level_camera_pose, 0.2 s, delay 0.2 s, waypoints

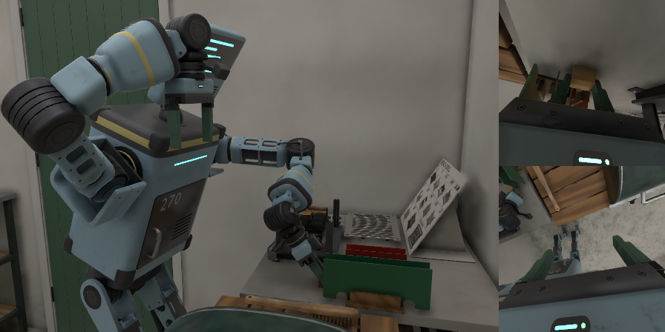R -118 90 823, 0 100 0, -41 0 -91, 110. L 198 503 1050, 57 82 -7, 12 0 99, 40. Base. Camera 532, 0 18 98, 100 2 0
R470523456500600500459500409110 L549626512557582493512500599040 B500500500

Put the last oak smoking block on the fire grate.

R471523456500600500459500409110 L549619512557582492512501599037
